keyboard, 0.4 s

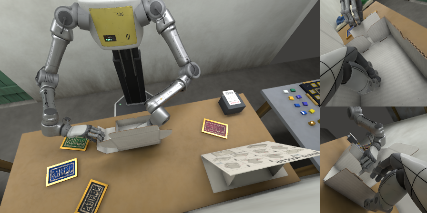R -345 805 321, 56 80 -20, 83 -56 9, 52, tips 13 17 134, 25 84 135, 6 85 135, -11 85 132. L -102 860 355, 1 100 0, 95 -1 32, 0, tips 18 -45 134, 24 -53 135, 6 -50 133, -11 -56 131. Base. Camera 877, 0 83 55, 100 0 0

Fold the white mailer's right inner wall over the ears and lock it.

R> d6 f17 s10 q2 l2 x7 thumb 1 5 0 index 0 -4 0 middle 0 -4 0 ring 0 -5 0 L> a1 w1
